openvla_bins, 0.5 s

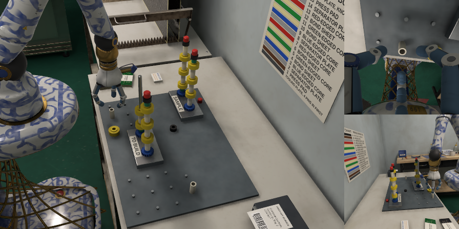R -221 -52 1268, -5 75 66, -8 66 -75, 56, tips 0 -36 147, 31 18 147, -31 18 146. Base. Camera 913, 4 -74 -67

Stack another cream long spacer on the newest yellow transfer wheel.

127 135 134 129 129 127 100 128 128 128 128 128 128 128 128 128 128 128 128
